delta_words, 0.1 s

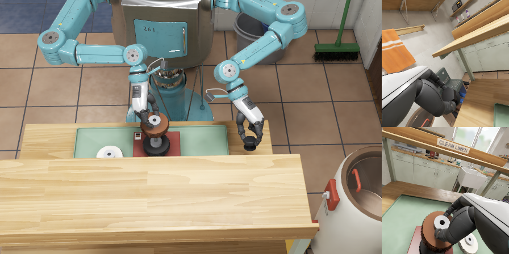R -108 1364 976, 40 91 -15, -34 0 -94, 19, tips 15 23 124, 14 70 125, 6 45 63. L 197 1314 867, 4 91 -40, -76 29 59, 19, tips 15 -24 124, 15 -71 125, 6 -45 63. Base. Camera 1572, 1 82 57, 100 -1 0

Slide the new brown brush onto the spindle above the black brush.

R down 10 away 1 tipaway 0 close 15t502521494i503479494m500500500 L right 0 close 15t502479494i503521494m500500500 B500500500
